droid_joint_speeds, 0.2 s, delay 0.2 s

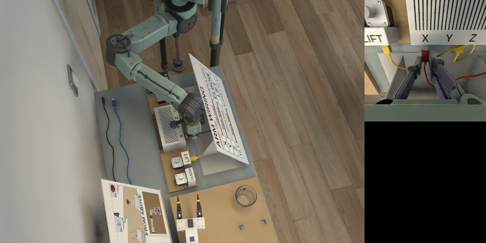R joints 35 108 -87 102 109 -87 -49, 692 163 80, -1 3 -100, -90 -44 0, 15. Torso joints 572. Base. Camera 1286 297 1504, -40 -12 -91, -24 97 -2

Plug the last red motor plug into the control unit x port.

[0.06, -0.04, -0.01, 0.00, -0.04, 0.00, -0.06, 1.00, 0.000, 0.000, 0.000, 0.00]
